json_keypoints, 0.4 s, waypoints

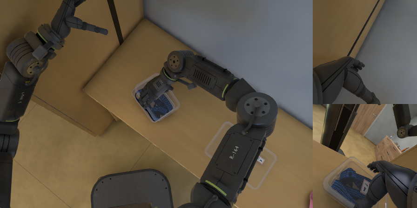R 462 -199 87, -3 0 -100, -44 90 1, 81, tips 14 -21 97, 18 101 98, 4 102 99, -10 101 96, -24 89 85. L 569 -82 504, -1 -99 -13, -90 6 -43, 81, tips 13 10 103, 18 -89 104, 3 -89 105, -11 -90 102, -24 -88 86. Camera 197 -154 1033, 25 -4 -97, -14 -99 0
{"right": {"points": [465.7, -199.0, 207.1, 484.3, -244.0, 86.4, 440.2, -153.6, 87.8], "thumb": [13.8, -21.2, 97.3], "index": [17.8, 101.1, 98.0], "middle": [3.8, 101.9, 99.0], "ring": [-10.4, 101.1, 95.7], "little": [-23.7, 88.9, 84.8]}, "left": {"points": [570.3, 37.0, 519.4, 524.1, -78.9, 482.5, 614.5, -85.1, 526.2], "thumb": [12.6, 10.3, 103.3], "index": [17.8, -89.0, 104.3], "middle": [3.3, -89.5, 105.3], "ring": [-10.6, -90.1, 102.1], "little": [-23.6, -87.9, 85.8]}}

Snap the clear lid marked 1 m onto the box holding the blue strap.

{"right": {"points": [468.0, -196.3, 203.2, 487.9, -240.9, 82.6, 441.6, -151.6, 83.9], "thumb": [10.8, -16.8, 99.2], "index": [17.7, 89.9, 103.0], "middle": [3.8, 97.8, 100.8], "ring": [-9.8, 95.5, 98.1], "little": [-23.6, 88.8, 84.9]}, "left": {"points": [570.1, 36.9, 519.4, 524.0, -79.0, 482.5, 614.4, -85.3, 526.3]}}
